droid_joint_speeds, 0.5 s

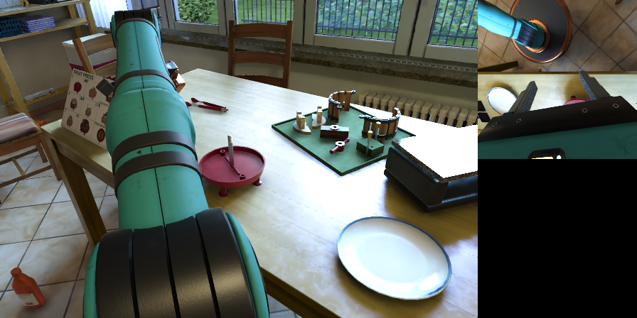R joints -72 -21 106 2 106 48, 154 319 1084, -10 -18 -98, -43 90 -12, 84. Camera -28 -317 1431, 44 72 -54, 83 -56 -6

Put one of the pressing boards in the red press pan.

[0.36, 0.24, -0.07, -0.09, -0.23, -0.09, 0.24]
